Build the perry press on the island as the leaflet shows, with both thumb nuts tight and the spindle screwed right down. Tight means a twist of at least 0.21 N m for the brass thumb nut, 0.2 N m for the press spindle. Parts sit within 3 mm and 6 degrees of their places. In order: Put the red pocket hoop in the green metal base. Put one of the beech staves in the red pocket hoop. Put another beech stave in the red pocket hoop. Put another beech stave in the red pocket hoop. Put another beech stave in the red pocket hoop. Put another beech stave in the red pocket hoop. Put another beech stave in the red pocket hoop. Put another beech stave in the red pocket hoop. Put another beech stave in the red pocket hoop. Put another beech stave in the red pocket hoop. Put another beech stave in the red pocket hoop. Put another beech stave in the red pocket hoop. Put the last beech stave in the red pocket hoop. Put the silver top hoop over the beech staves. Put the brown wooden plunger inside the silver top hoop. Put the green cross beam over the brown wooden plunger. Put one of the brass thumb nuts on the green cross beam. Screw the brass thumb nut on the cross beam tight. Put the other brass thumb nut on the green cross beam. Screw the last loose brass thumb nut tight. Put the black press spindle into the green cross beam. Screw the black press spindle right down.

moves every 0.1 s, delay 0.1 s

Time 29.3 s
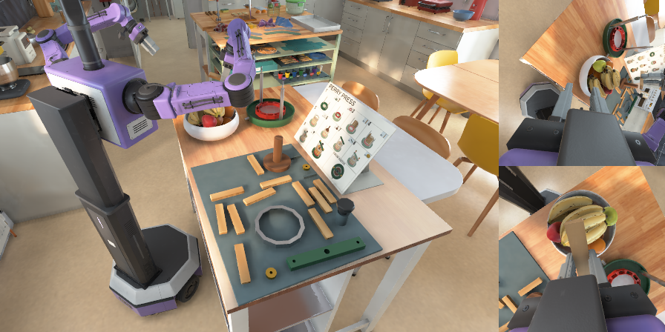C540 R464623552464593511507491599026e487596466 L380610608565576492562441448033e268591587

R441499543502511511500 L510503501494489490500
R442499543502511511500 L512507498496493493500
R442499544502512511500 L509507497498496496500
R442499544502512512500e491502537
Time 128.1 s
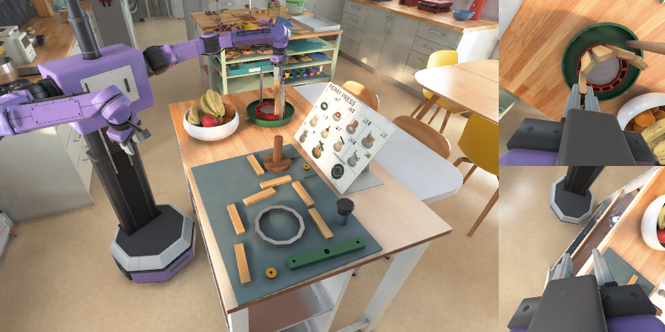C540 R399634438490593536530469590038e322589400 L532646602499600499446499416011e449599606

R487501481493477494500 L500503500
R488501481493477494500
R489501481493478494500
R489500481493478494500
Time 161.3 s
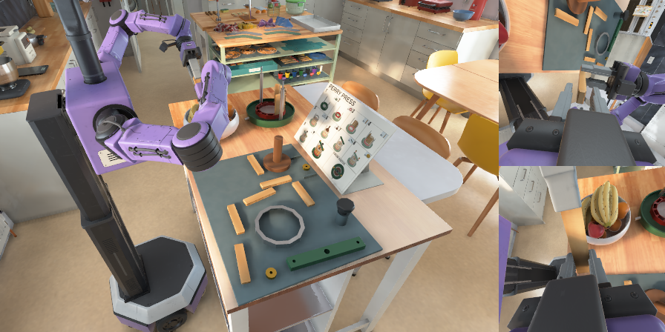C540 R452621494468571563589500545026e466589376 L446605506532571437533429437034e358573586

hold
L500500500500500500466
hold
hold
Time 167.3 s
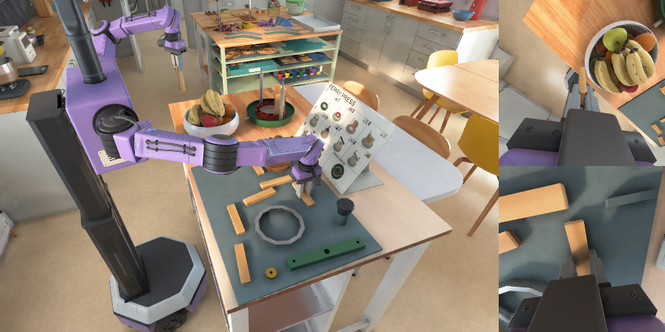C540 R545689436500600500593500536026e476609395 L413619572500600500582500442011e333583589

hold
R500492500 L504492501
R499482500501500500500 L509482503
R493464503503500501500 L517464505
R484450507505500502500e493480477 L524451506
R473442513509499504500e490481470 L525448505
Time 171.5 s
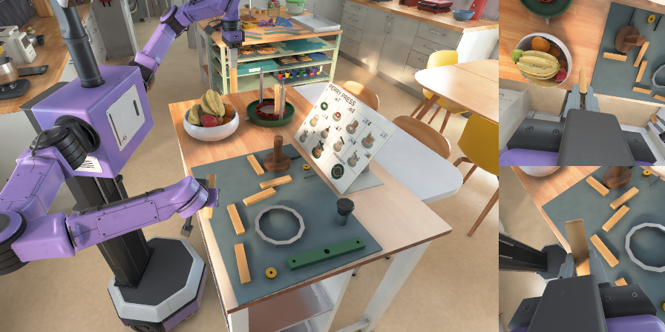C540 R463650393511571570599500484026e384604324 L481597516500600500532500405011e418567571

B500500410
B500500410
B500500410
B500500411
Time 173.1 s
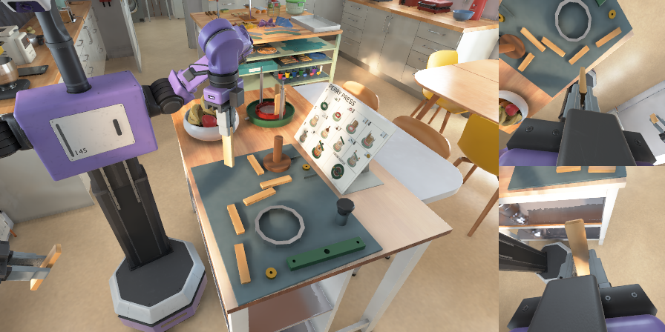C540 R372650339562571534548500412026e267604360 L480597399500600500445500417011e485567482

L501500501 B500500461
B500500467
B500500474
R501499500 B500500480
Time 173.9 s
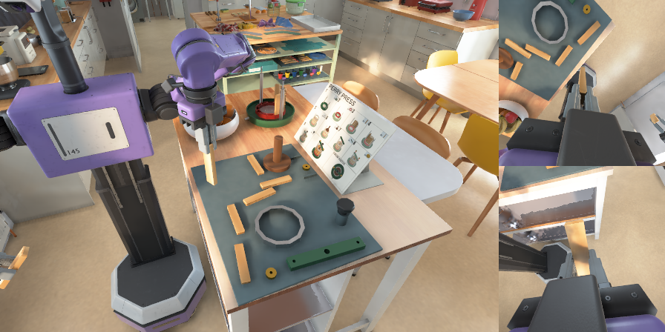C540 R356650338566571525535500406026e253604376 L471597384500600500434500425011e487567462

B462500500
R498497506 B452500500
B451500499
B460500499
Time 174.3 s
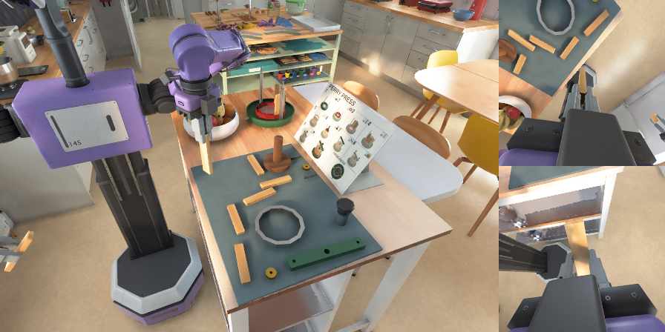C540 R350650353566571525535500406026e249604388 L465597399500600500434500425011e482567475

B475500499
B490500502
L504504490 B499500510
B502500523
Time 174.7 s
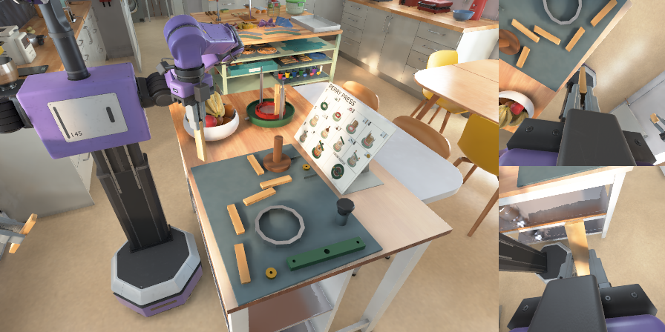C540 R347649362566571525535500406026e244604399 L462597408500600500434500425011e478567486

B501500537
L500498506 B500500549
R501498504 B499500559
B500500567
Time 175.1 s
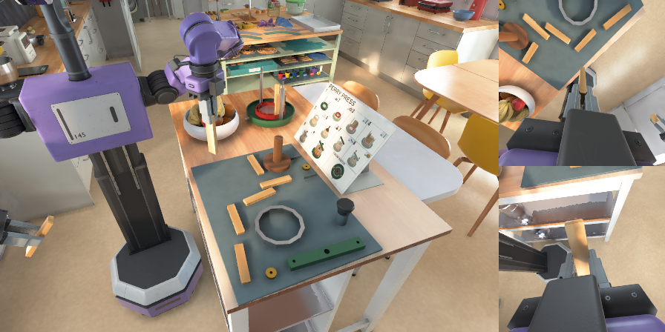C540 R360650362563571532546500411026e253604389 L470597420500600500443500418011e478567497

R502501499 B500500573
L501500499 B500500578
R501500500 B500500581
B500500581
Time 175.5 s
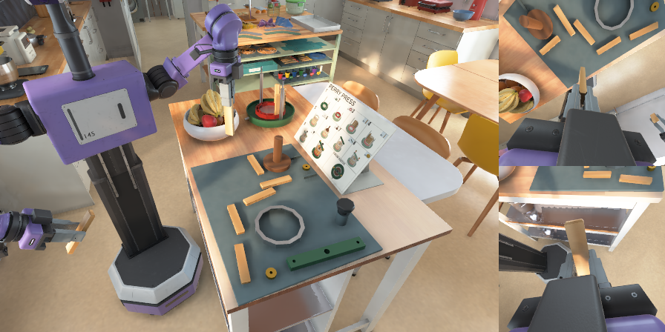C540 R386650366554571545563500423026e274604370 L481597445500600500461500408011e472567522

B500500578
B500500574
B500500568
R499500499 B500500560
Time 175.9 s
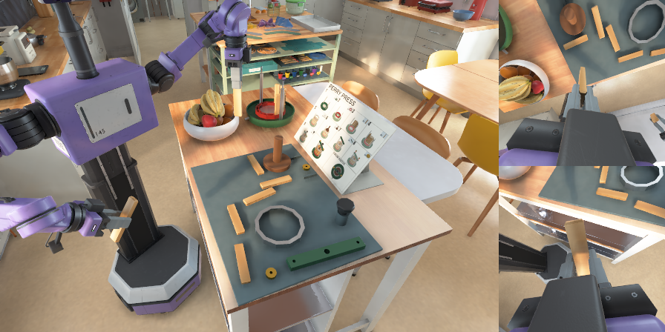C540 R411650376543571556579500439026e301604355 L485597475500600500482500402011e460567548

B500500549
L499500500 B500500537
L499500499 B500500525
R498500499 B500500512
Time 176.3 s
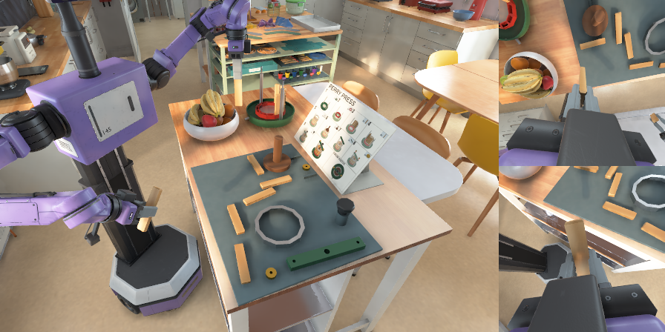C540 R425650385535571561587500450026e322604349 L485597494500600500496500400011e448567564

R498500498 L500499497
hold
hold
hold
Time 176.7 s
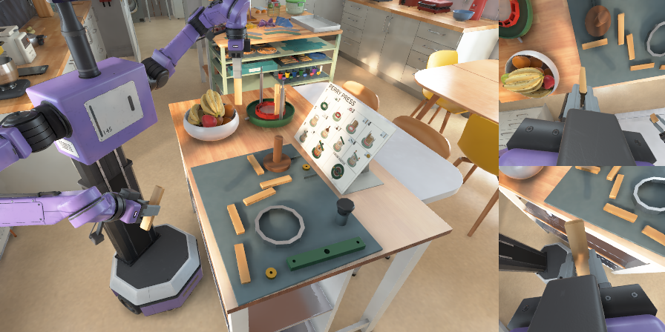C540 R425650385535571561587500451026e323604348 L485597493500600500497500400011e447567565

hold
L504500507
L509500514
L517500529
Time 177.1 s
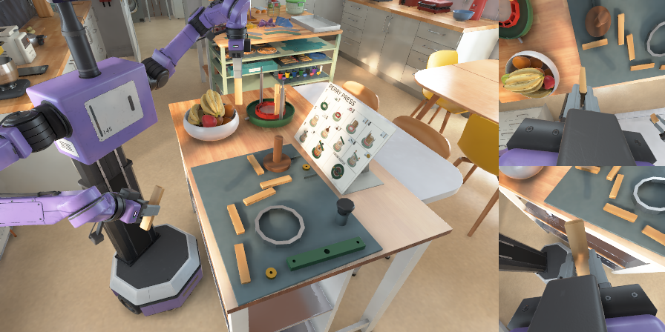C540 R425650385535571561587500450026e322604349 L485597494500600500497500400011e447567565

L526500542
L534500551e499518517
L540500555e501518513
L545500555
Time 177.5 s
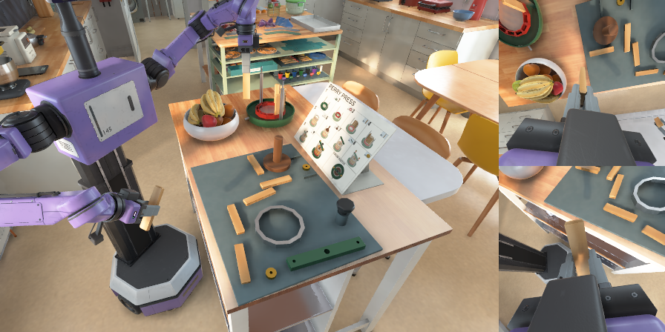C540 R425650385535571561587500450026e322604349 L494597508500600499497499400011e446571569

L547500555
L546500554501501499500
L543500556
L538500558e507509499
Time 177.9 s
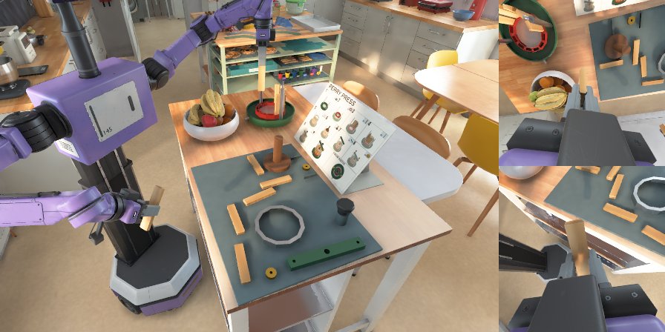C540 R425650385535571561587500450026e322604349 L511597528500600499496499400011e448576571

L534501560
L527501562
L520502564501500500500
L512507566
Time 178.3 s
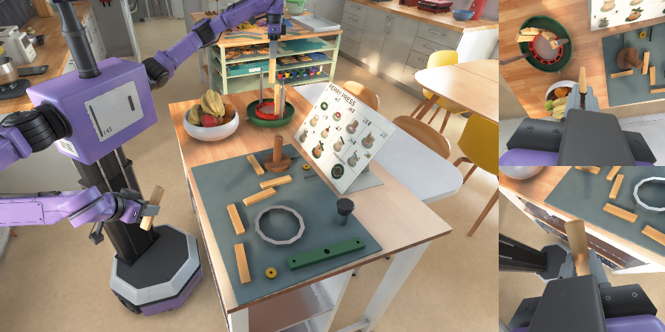C540 R425650385535571561587500450026e322604349 L521597546500600499496499400011e449578571

L506515568
L502527565
L499538561
L498546557
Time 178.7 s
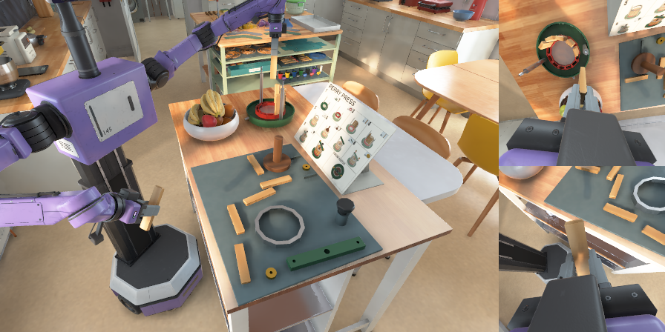C540 R425650385535571561587500450026e322604349 L523603568500600499496499400011e448582575

L497550554501501500500
L498551553
L499552552
L501553552
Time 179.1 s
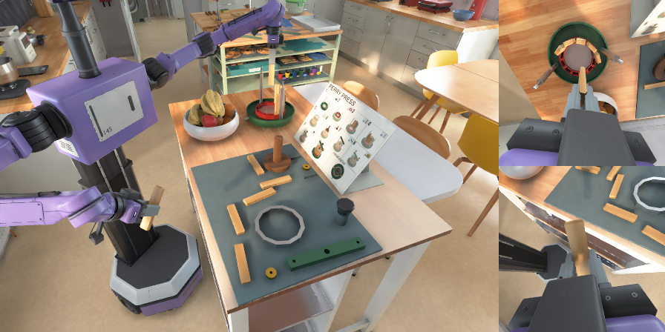C540 R425650385535571561587500450026e322604349 L522619586499600500495500400011e445593582

L504554549
L505556543
L504556534
L503547522
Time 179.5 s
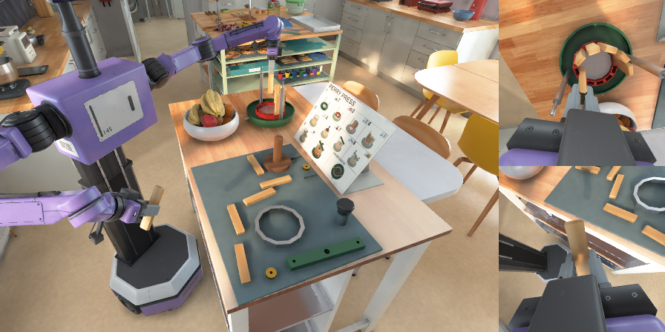C540 R425650385535571561587500450026e322604349 L523638602499600499495499400011e444599584

L501533511
L501517503
hold
hold
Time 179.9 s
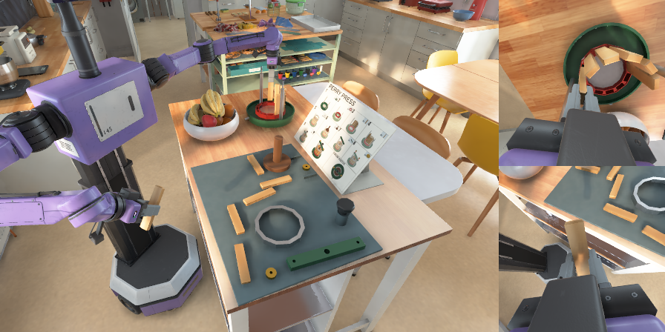C540 R425650385535571561587500450026e322604349 L524649606500600500495500400011e443602584

hold
L500500500
hold
L500501500
L500503499500500499500
L500508499
L499513499
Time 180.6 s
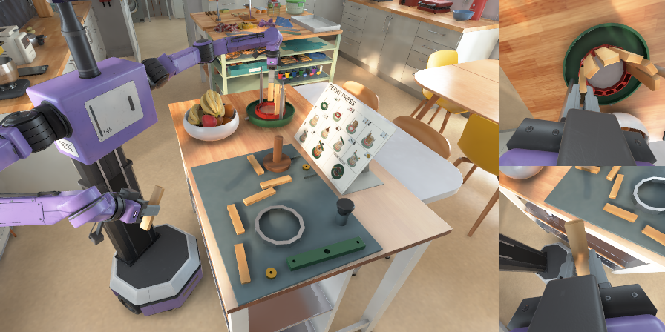C540 R425650385535571561587500450026e322604349 L524649606500600500495500400011e443602584

L499517500
L499518500
L500515500
L500509500
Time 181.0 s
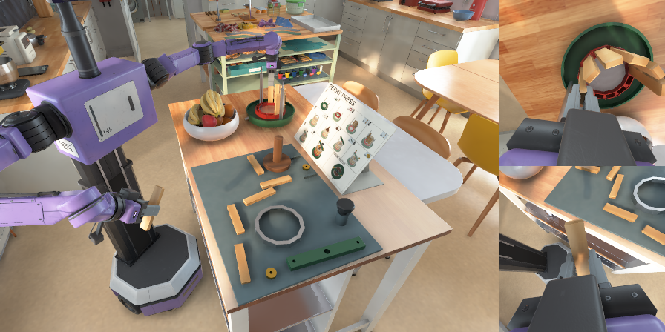C540 R425650385535571561587500450026e322604349 L524654605501600500495500400011e442604585

L500504500
hold
hold
hold
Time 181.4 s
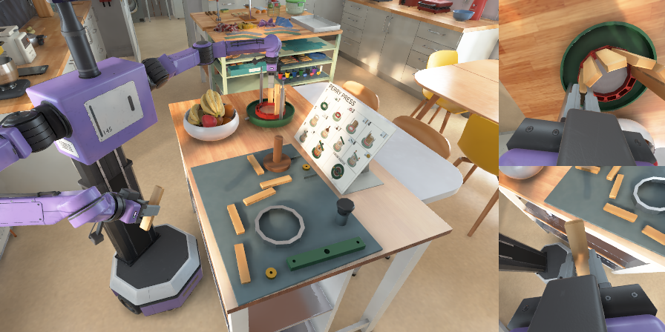C540 R425650385535571561587500450026e322604349 L524657605501600500495500400011e442604585

R505492506 L500501500499500500514
R511484513 L500501500500500500509
R522472526 L500499500
R532467536 L500495500
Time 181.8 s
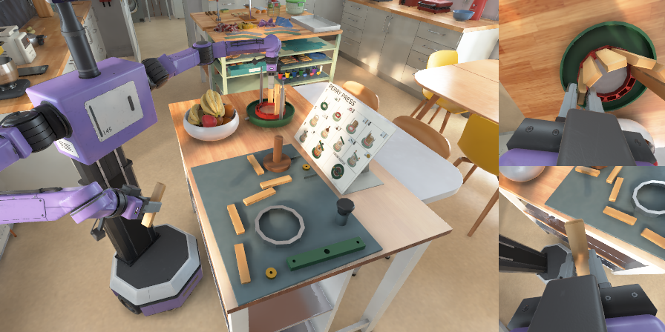C540 R427647388535571561587500450026e324603348 L524657605501600500495500400020e442604585

R540471545 L500482499
R543482550 L499469496499500500500
R544492551e556488503 L497454487497501500500
R543497549e554490506 L493444476496502500500
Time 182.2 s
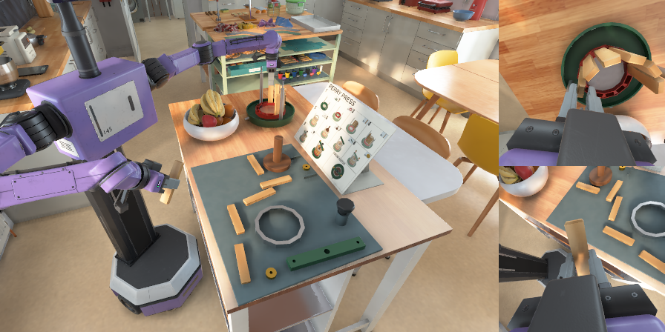C540 R440638403534571561587501451026e338598347 L524650605501600500495500400020e442604585

R540499546e552493509 L490441463494502499500
R537500543 L487443454493503499514
R537500542 L485449447491503499500
R538500544 L483456443491503500500
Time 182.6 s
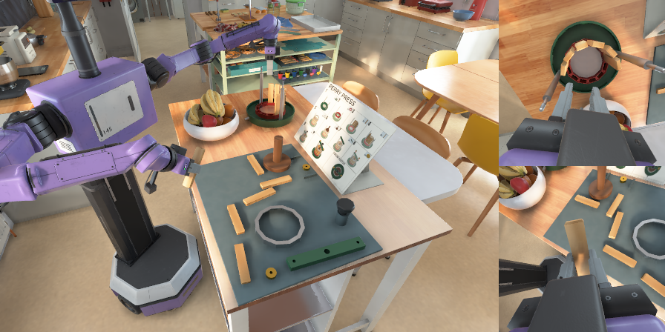C540 R454638418534571561587501451026e356594350 L521631593503600493492493401034e440603586

R541500546 L482468437489503500500
R542500547e551497527 L481480433489504499500
R537500541e544500526 L480491430488504499500
R528500533e533500522 L480496429488504499500
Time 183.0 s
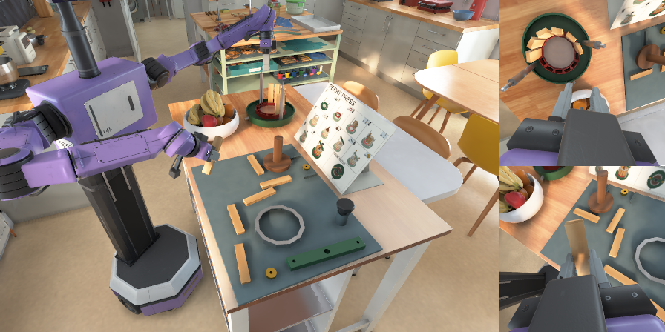C540 R467638433534571561587501451026e373592357 L515621572504598482488482402034e439605588

R517500519 L479498429487504500500
L479498428487504500500
R502500501 L478498428487505499500
L479499428488504499500
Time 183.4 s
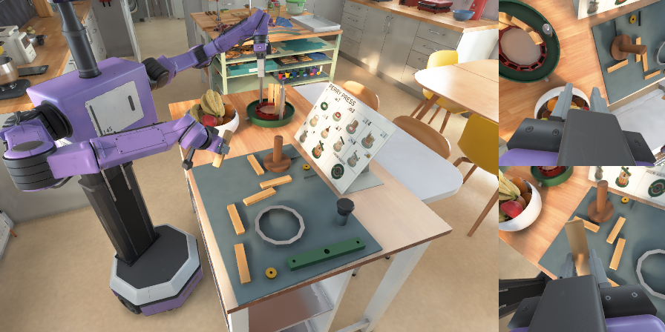C540 R473638440535571561587500451026e382592363 L508620549504595469483470406034e437609589

L479499429488504499500
L480499429487504499500
L480499429487504499500
L480499429487504498500
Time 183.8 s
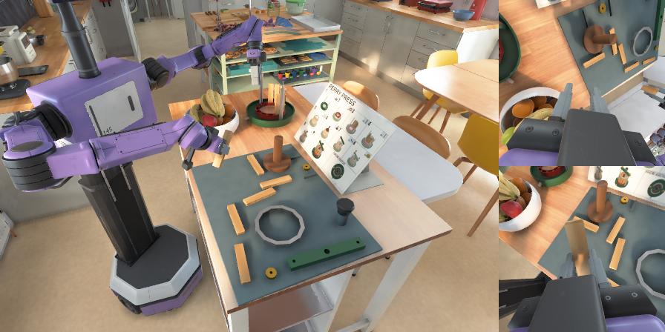C540 R473638440535571561587500450026e382592363 L502620525504590456479458412034e436610589

L479499429487504498500
L479498429487504498500
L479498429487504499500
L479498429488504499500
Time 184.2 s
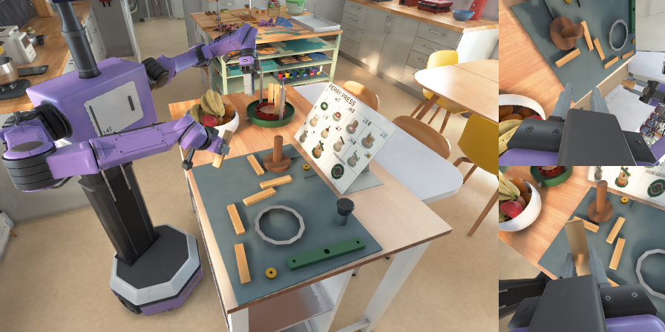C540 R473638440535571561587500450026e382592363 L495619502504583444474447419034e438607588

L479499429488504499500
L479499430488504498500
L479499430487504498500
L480498432487504498500
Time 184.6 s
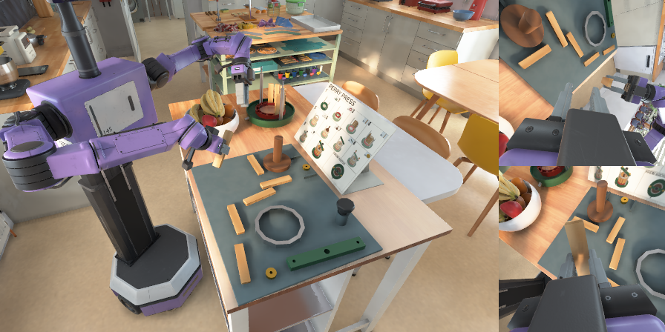C540 R473638440535571561587500450026e382592363 L487619475502574433469437429034e444596583

L481500438488504498500
L483503447491503499500
L487506462494502499500
L491507477e509495489
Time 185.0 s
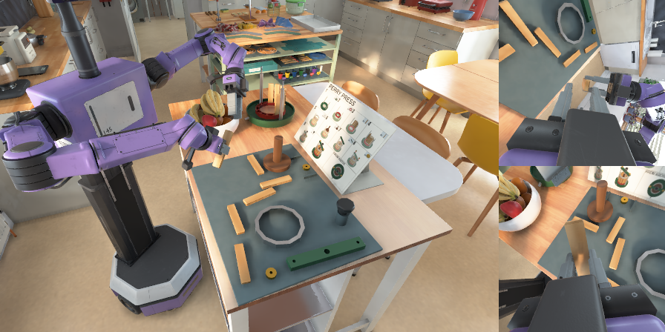C540 R473638440535571561587500450026e382592363 L482619457500567426465430437034e450587575

L495505489
L497503496498500500500
hold
hold
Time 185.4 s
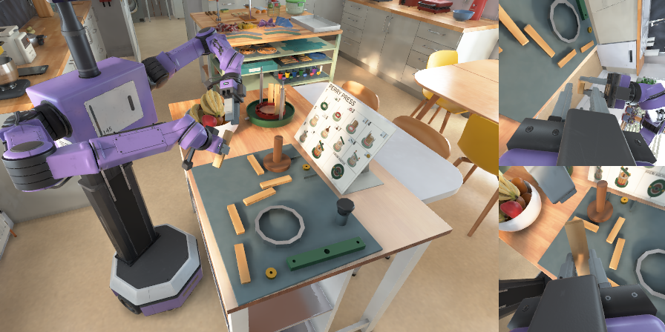C540 R473638440535571561587500450026e382591363 L480620454500566425465429439034e451588574

hold
L498504496
L496508492
L492516486
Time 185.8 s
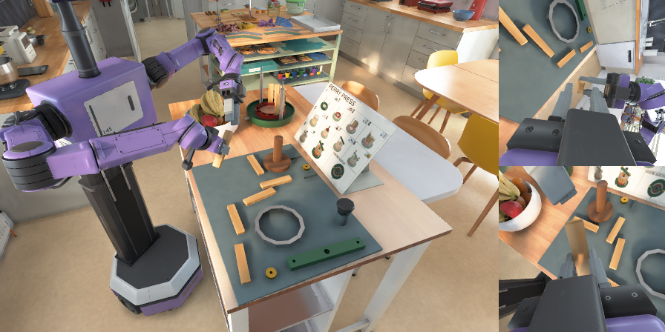C540 R473638440535571561587500450026e382591363 L480621453500565424465429439034e451588574

L490521482
L490520483
L493514487
L495508493
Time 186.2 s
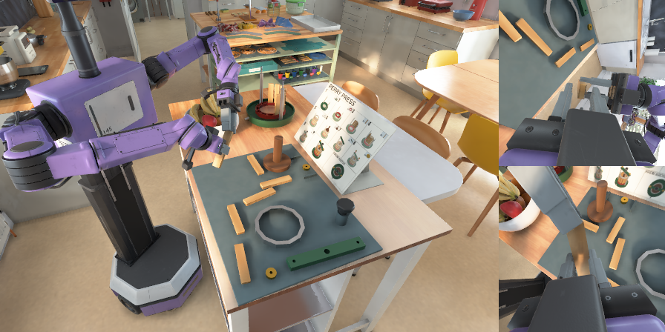C540 R473638440535571561587500450026e382591363 L477627448500565424465429439034e453586570

hold
hold
hold
L500499500500500500466
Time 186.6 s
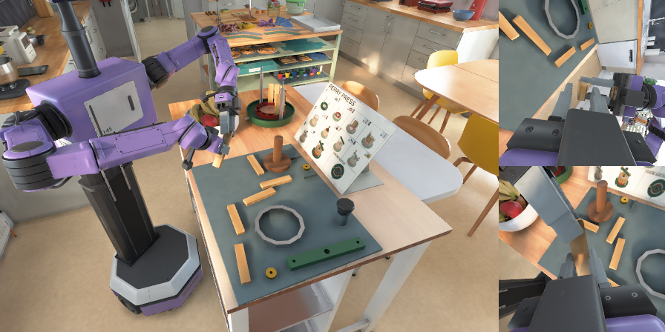C540 R473638440535571561587500450026e382591363 L476629447500565424465429439034e454585569

hold
hold
hold
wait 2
R500500500500500500514 L500500500
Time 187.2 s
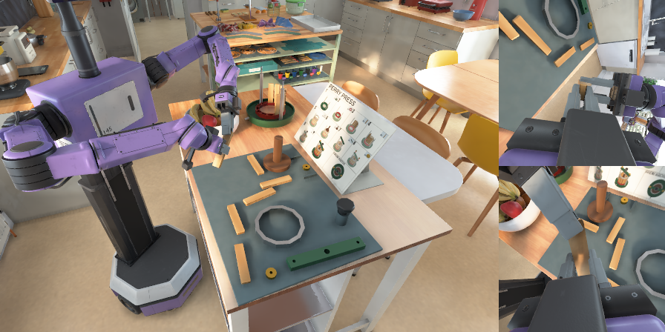C540 R473638440535571561587500450026e382591363 L476629447500565424465429439011e454585569

R500500500500500500512
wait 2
R499499500
R499498498
R496491494 L500498500
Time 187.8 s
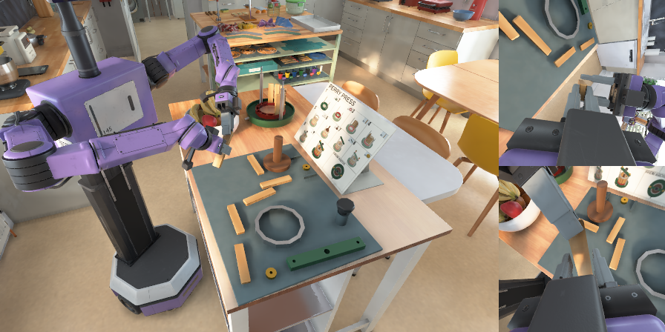C540 R473638440535571561587500450038e382591363 L476629447500565424465429439011e454585569

R493480487499501501500 L499495499
R490470479498505503500 L499492499
R488466473497509506500 L499491500
R487471466496514509500 L500492501
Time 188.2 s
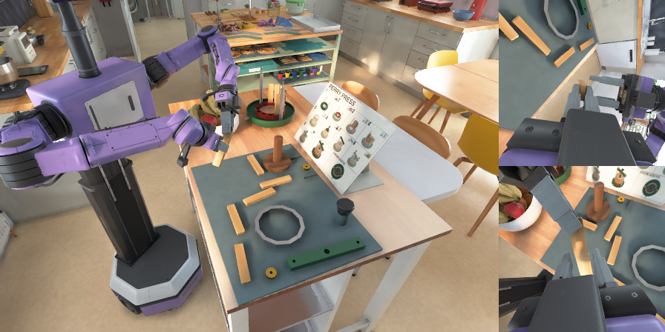C540 R471631435536572559585501448038e379588362 L476627447500565424465429439011e454585569

R485482458495517511500e476477494
R484493451494519513500e475481494
R483500447493519514500e475484494
R483503445493520514500e477486495
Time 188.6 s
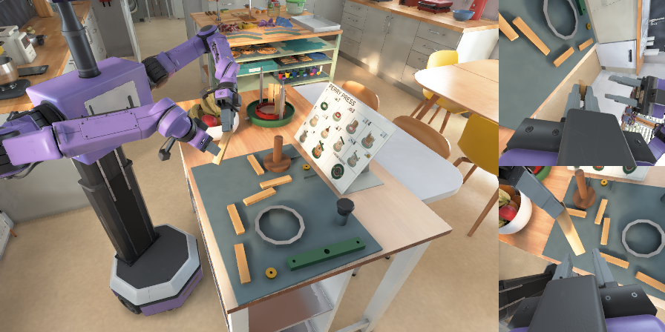C540 R466625421537580548573508432038e371580360 L476626447500565424465429439011e454584569

R482504445493520514500
R481512445493520514500
R481524445493520514500
R481538447494519513500
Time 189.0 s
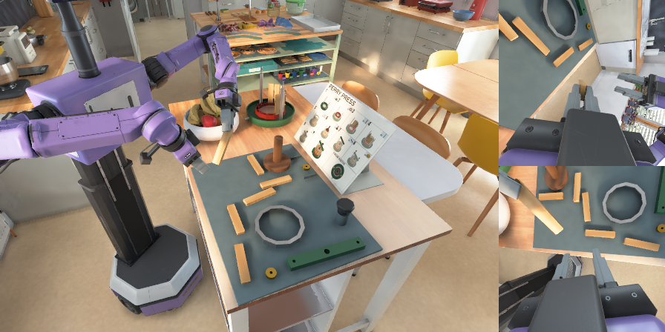C540 R460627403533588534554512417038e363576358 L476626447500565424465429439011e454584569

R482549449494519512500e492507494
R483556452494517512500e495511493
R483559454494517512500e499513494
R483559455494516511500e502513495
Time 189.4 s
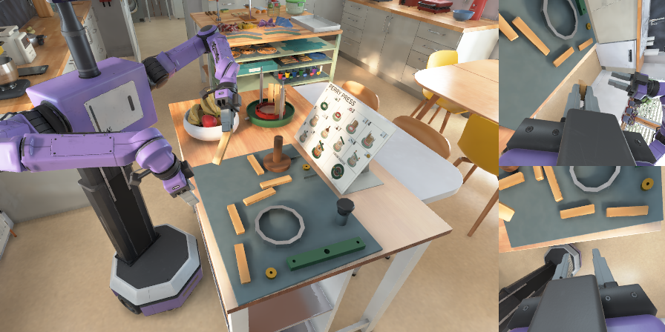C540 R454643386526594522533513407038e359577356 L476626447500565424465429439011e454584569

R483559455494517511500e504514496
R485553459495515510500
R487543467496512508500
R491528479497508505500
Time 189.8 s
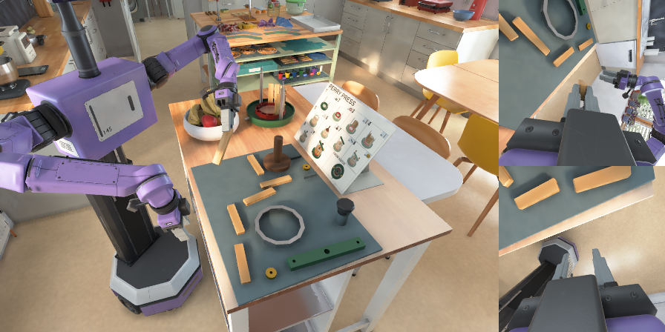C540 R449663371517598512514510401038e360582354 L476626447500565424465429439011e454584569

R495514489
hold
hold
R500500500
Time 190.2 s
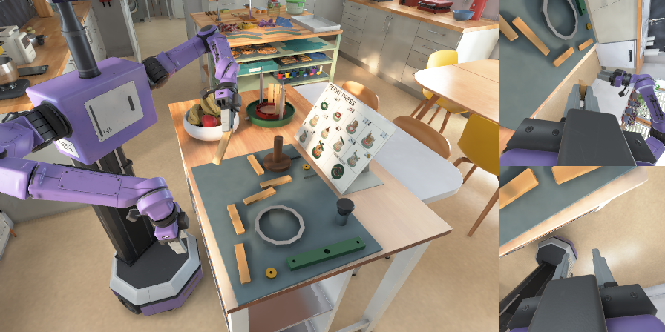C540 R447668367514599509508508401038e361583354 L476626447500565424465429439011e454584569

hold
hold
B500500503
B500500512
B500500524
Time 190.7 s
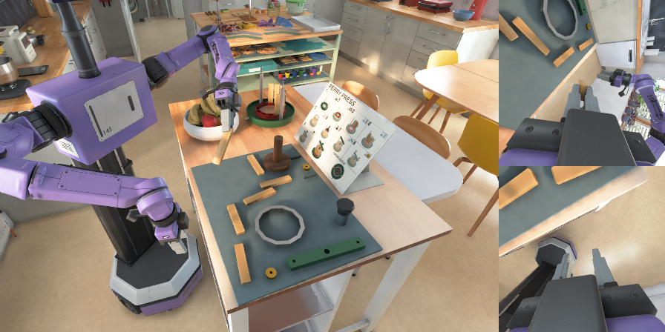C540 R447668367514599509509508401038e361583354 L476626447500565424465429439011e454584569

R501499502 B500500538
L501500502 B500500549
B500500560
R501500502 L500500502 B500500568
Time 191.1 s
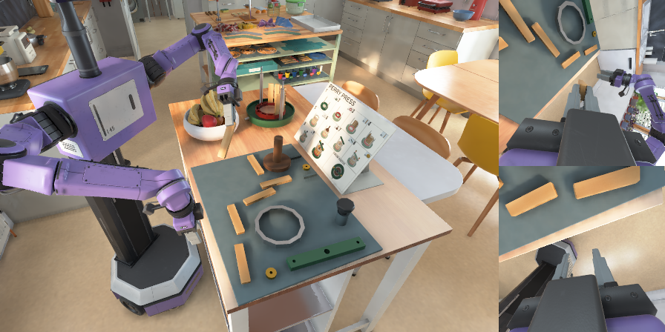C540 R458668377513599511518508402038e374583356 L479626459507565425471429436011e445584579

B500500575
L499499502500499500500 B500500578
B500500580
R500499500 B500500580
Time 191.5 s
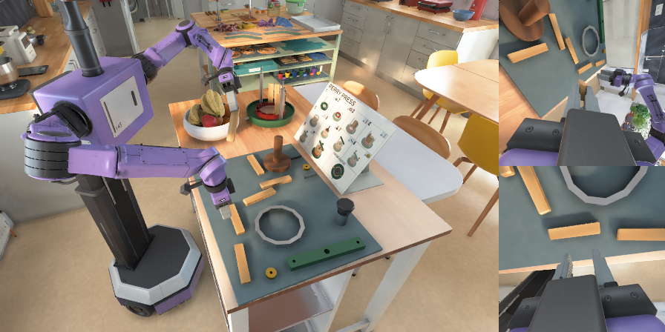C540 R478668401511599513538508408038e400583363 L481626486523565428485429431011e423585596

B500500578
B500500574
L500500499 B500500567
B500500558
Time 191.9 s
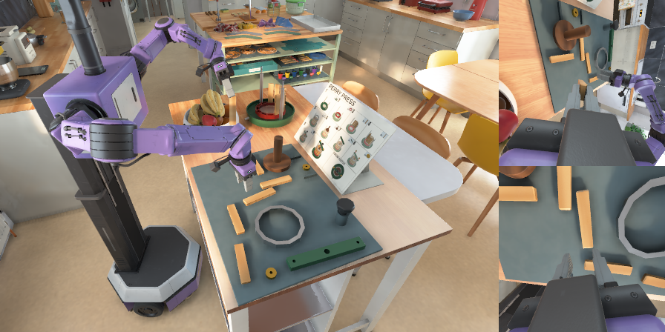C540 R492668431507599515558508419038e425583376 L477625515539565435501429430011e395585608

B500500546
L500500498 B500500535
R500500498500500500500 B500500522
B500500510
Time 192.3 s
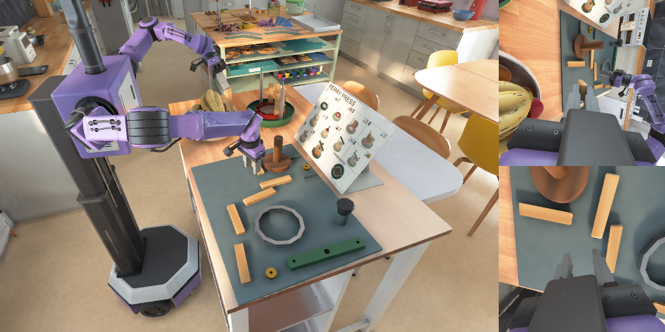C540 R498668452505599516568508428038e439583388 L471626532548565441511429431011e377584613

R499500497 L500500498500501500500
hold
hold
R500500500
